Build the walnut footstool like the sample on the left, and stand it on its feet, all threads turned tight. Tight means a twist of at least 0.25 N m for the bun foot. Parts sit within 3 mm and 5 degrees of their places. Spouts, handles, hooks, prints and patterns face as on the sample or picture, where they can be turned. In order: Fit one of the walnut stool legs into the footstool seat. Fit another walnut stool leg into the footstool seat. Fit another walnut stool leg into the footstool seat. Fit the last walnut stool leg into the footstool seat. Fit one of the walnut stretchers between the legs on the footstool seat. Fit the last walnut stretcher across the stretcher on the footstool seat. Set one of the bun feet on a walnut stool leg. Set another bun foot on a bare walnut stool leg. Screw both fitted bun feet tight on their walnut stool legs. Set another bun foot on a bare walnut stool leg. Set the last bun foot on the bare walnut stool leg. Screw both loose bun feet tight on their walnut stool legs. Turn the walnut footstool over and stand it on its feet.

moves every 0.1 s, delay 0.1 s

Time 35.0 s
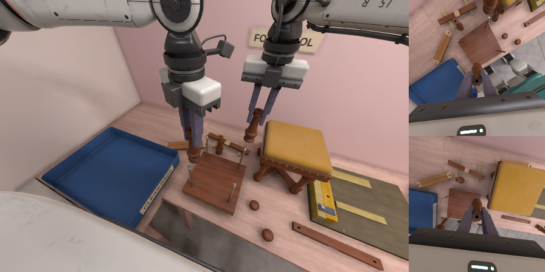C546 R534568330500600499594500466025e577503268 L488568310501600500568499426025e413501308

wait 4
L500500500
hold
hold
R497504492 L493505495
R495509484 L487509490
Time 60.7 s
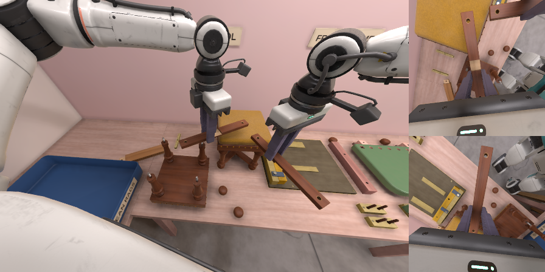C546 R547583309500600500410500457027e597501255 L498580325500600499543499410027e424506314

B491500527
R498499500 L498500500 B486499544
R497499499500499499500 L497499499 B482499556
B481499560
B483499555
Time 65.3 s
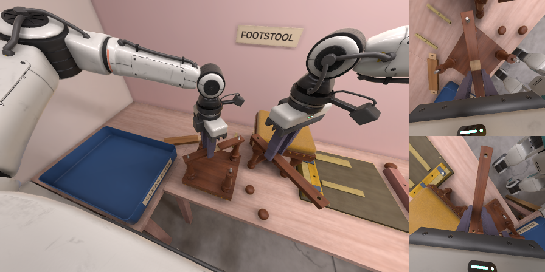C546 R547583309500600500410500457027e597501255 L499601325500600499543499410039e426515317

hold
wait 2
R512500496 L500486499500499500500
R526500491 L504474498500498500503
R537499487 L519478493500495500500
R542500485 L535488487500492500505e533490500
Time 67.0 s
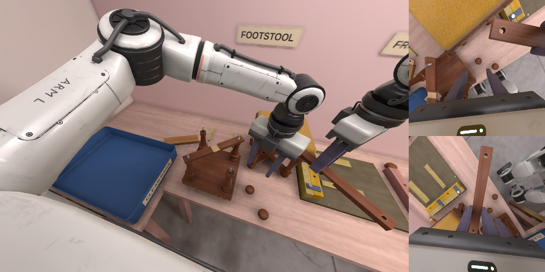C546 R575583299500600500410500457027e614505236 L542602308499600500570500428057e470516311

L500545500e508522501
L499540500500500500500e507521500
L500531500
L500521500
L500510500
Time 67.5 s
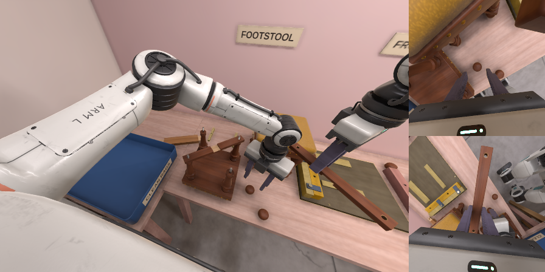C546 R575583299500600500410500457027e615505236 L543625308499600499570500429057e474528311

hold
hold
hold
hold
L500514500
L500528499
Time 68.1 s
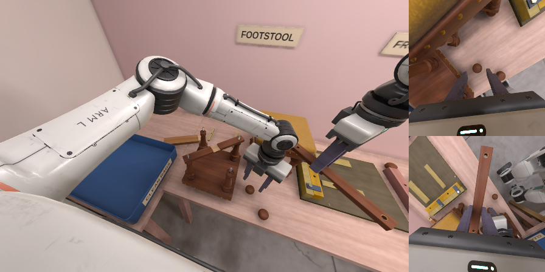C546 R575582299500600500410500457027e615505236 L543628308500600500570500429057e475530311

L500531499
L501526499
L500520500e505511497
L500514500
L500507500
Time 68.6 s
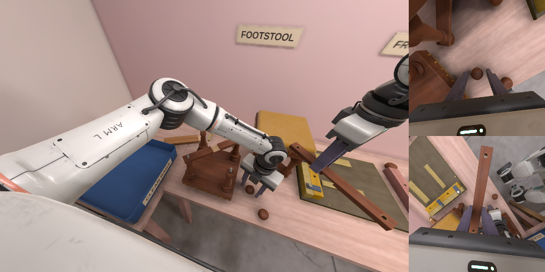C546 R575582299500600500410500457027e614505236 L543642308499600499570500429057e477539310

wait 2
L500500500500500500460
L500500500500500500460
L500500500500500500460
hold
L500500500500500500460
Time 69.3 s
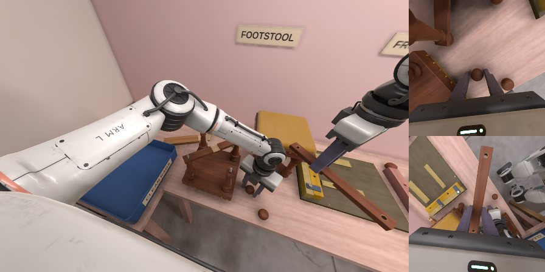C546 R575583299500600500410500457027e615505236 L543644307500600499570500429036e477540309

L500500500500500500490
L500500500500500500490
L500500500500500500490
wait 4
L501485500
L501470499
L500459500e492473504
L500453500e491470503
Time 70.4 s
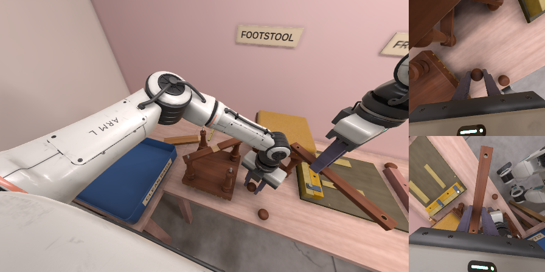C546 R575583299500600500410500457027e615505236 L544635307500600500570500429036e476536310

L500449500e493469501
L500449500e491471500
L500448501500497500500e492472499
L499449500500492500500e493472497
L498451501500485501500e493472495
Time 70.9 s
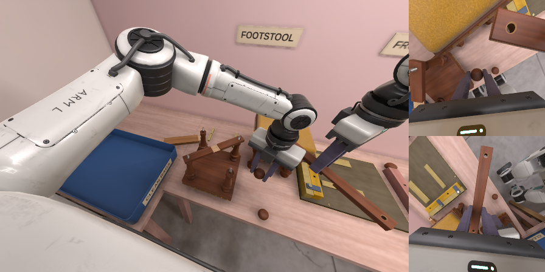C546 R575583299500600500410500457027e615505236 L544607308500600500573500431036e472520311

L495455503499480501500e492476496
L485466510499477500500e483478500
L474479517500475500500
L464490523500475500500
R498500501 L458496526500475500500
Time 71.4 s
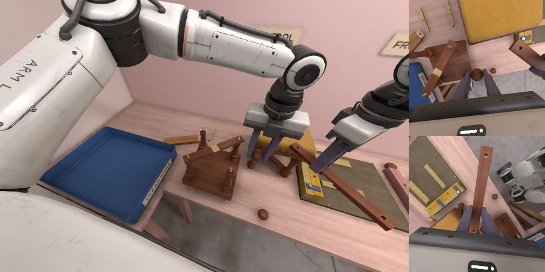C546 R575583299500600500410500457027e615505236 L535588313500600500594500466036e463507310

R488499506 L456499527500475501500e460494507
R475499513 L456499528500475501500e463494504
R464499518 L456499528500475501500e463495502
R458498522 L456499528500475500500e464496500
R455498523 L457498527500476500500e465497498
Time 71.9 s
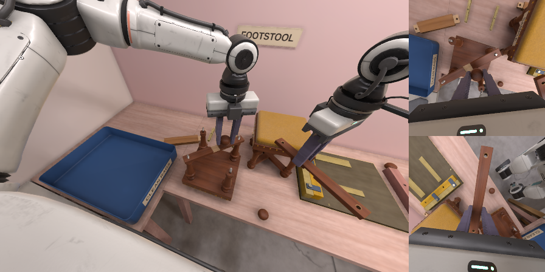C546 R563582305501600500410500457027e609503244 L511587328500600500599500514036e441503314

R454498523 L457498527500476501500e467498497
R454498523 L456498527500475501500e469500497
R455498523 L456499528500475500500e469501496
R455498523 L457499528500475500500e472502495
R454498523 L457498528500475501500
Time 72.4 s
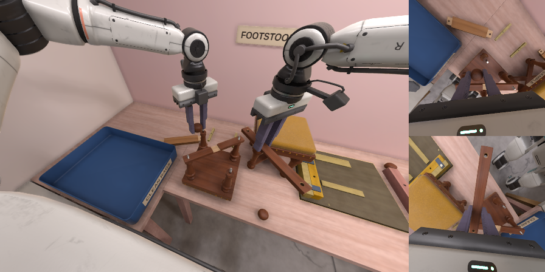C546 R538582318501600499410500457027e590502262 L487587343501600499582500558036e422503312

R454499523 L457498528500476501500e473511496
R455498523 L456498528500476501500e474513496
R455498524 L456499527500475501500
R456500523 L458499527501475501500e481512497
R462507519 L460499525501477501500
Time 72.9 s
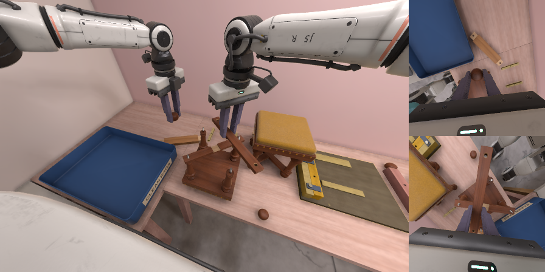C546 R512580331500600499410500457027e565506274 L463586358500600499546501589036e408508309

R471514515 L463499523500480500500
R485519509 L472499518500484500500
R496519504 L481499512501489501500
R501511501 L491499506501495501500
R501503499
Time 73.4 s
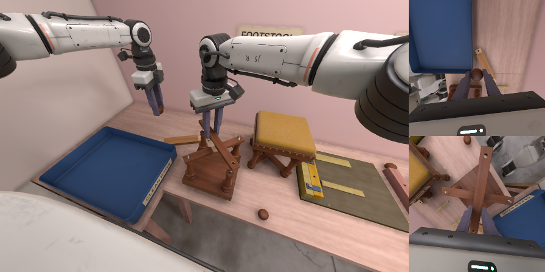C546 R502589336500600500410500457027e549514278 L447585368500600499517501599036e402512308

hold
L501500500500500500500
hold
hold
L500499500
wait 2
L500500500
R500501500
R499504501
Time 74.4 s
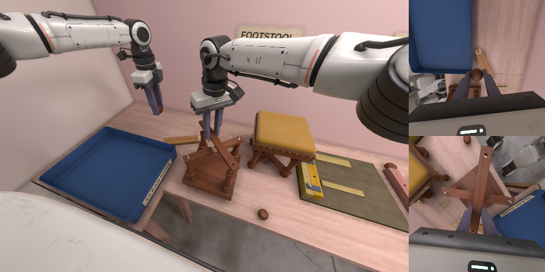C546 R502589336500600500410500457027e550515278 L447585368500600499516501599036e402512308

R499507501
R499508500
R500508500
R500509500
R500509500
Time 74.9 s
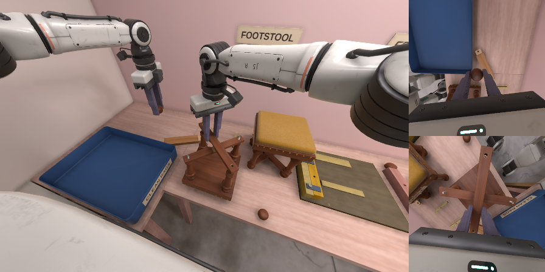C546 R502592336500600500410500457027e550517279 L447585368500600499516501599036e402512308

R500510500
R500510500
R500510500
R500509500
R500506500
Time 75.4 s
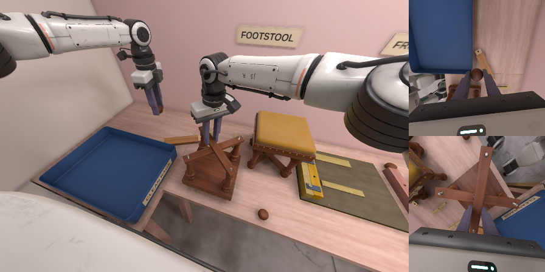C546 R502598336500600500410500457027e550519279 L447585368500600499516501599036e402512308

hold
hold
R500501500500500500520
hold
hold
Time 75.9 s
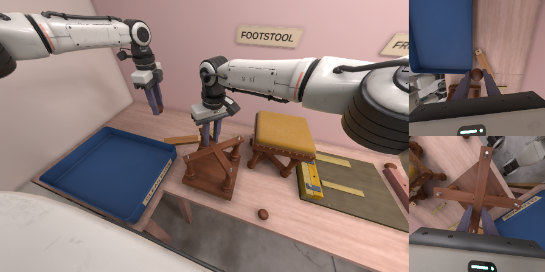C546 R502599336500600500410500457027e550520279 L447585368500600499516501599036e402512308

hold
hold
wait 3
R501485500
R502470498
R506463492
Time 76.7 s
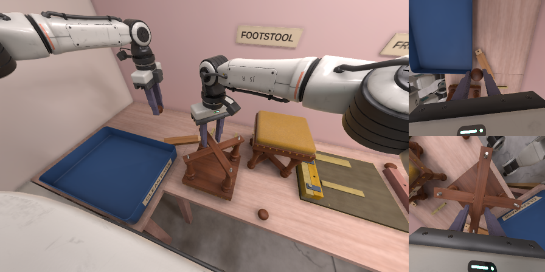C546 R502597336500600500410500457047e550519279 L447585368500600499516501599036e402512308

R514465485500500500503
R525480475e536472487
R533497466499500500504
R536506462
R535508462
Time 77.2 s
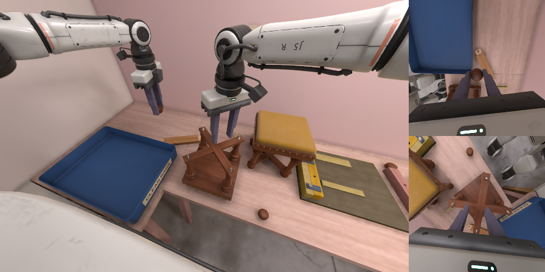C546 R512584325500600501410501457051e565505273 L447585368500600499516501599036e402512308

R535509462
R536509462499500500504
R536509462
R536509462
R535512463e534498472
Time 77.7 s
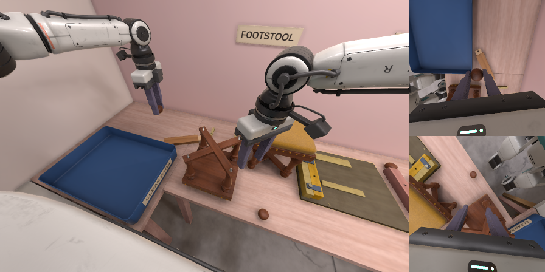C546 R532588305500600501410500457055e590500261 L447585368500600499516501599036e402512308

R534516464
R529526469
R523536476499500500503
R514545485
R507549493e501520511
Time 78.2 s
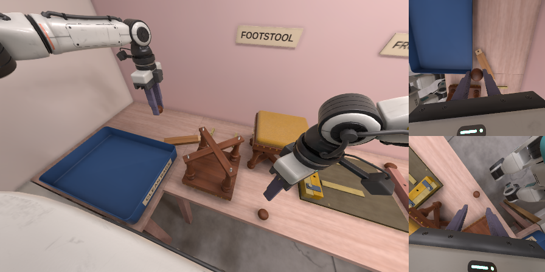C546 R549601287500600500410500457055e606504248 L447585368500600499516501599036e402512308

R503548497
R501543500e498527515
R500534500e502529510
R499523500e502522506
R500511501
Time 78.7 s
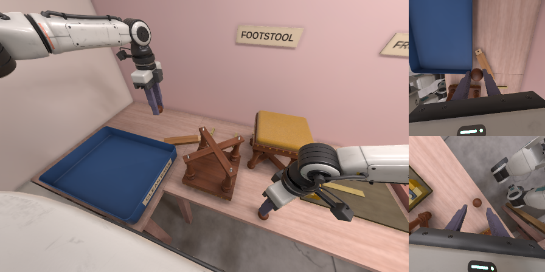C546 R551625285500600499410500457058e607518254 L447585368500600500516500599036e402512308

R500503501
hold
hold
hold
R500514499
R500527498e501527504
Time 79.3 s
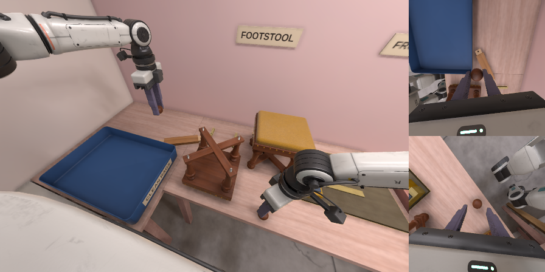C546 R551629285500600500410500457058e607521255 L447585368500600499516501599036e402512308

R500530498e502530503
R501525499
R500520499
R500514500
R500507500
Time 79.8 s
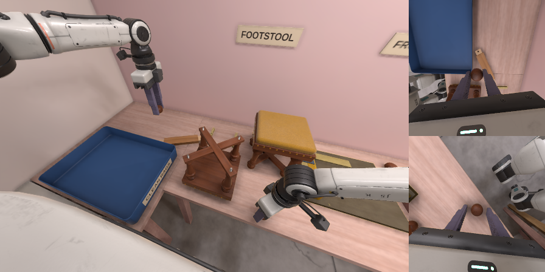C546 R551642284500600499410500457058e607532257 L447585368500600499516501599036e402512308

R500502500
hold
R500500500500500500460
R500500500500500500460
R500500500500500500460
hold
R500500500500500500460
